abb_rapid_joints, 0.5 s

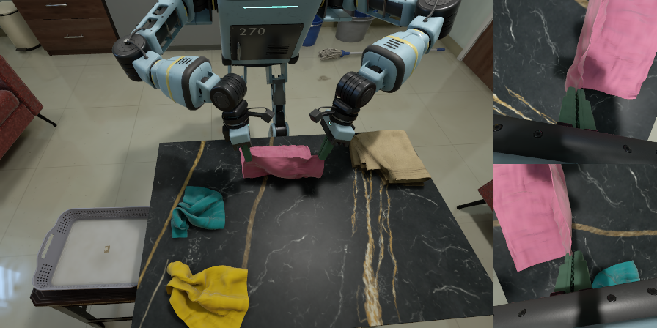R joints 108 31 -81 92 -104 76 -30, 587 -98 870, 21 22 -95, 98 -1 22, 2. L joints 130 32 -113 94 -88 55 -29, 588 126 864, 23 -21 -95, -97 -1 -23, 2. Torso joints 377. Base. Camera 1043 -139 1471, -58 5 -81, 7 100 1
T_ROB_R: MoveAbsJ [108.2,30.8,-81.3,92.4,-103.8,76.0,-29.6], vmax, fine, tool0;
T_ROB_R: g_MoveTo 1.8;
T_ROB_L: MoveAbsJ [129.9,32.1,-113.1,94.1,-87.8,55.3,-29.5], vmax, fine, tool0;
T_ROB_L: g_MoveTo 2.0;
Set_torso [377.3];
Set_base [0.0,0.0,0.0];

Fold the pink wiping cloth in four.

T_ROB_R: MoveAbsJ [104.7,37.0,-84.3,108.4,-119.6,71.2,-18.2], vmax, fine, tool0;
T_ROB_R: g_MoveTo 0.1;
T_ROB_L: MoveAbsJ [130.3,35.6,-117.4,109.3,-111.4,50.0,-8.5], vmax, fine, tool0;
T_ROB_L: g_MoveTo 4.2;
